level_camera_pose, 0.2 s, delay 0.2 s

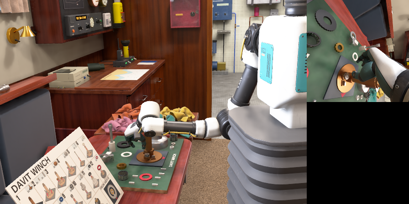R -92 581 1299, 19 91 37, -90 2 43, 21, tips 15 22 125, 15 71 126, 6 44 74, -9 40 65, -22 39 59. Base. Camera 677, -1 28 96, 100 4 0
R477645575519591537410502543021t500500500i500500500m500500500r500500500l500500500 B500500500

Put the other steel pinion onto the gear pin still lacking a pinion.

R476645576518592535410502543020t500499500r500500499l500500499
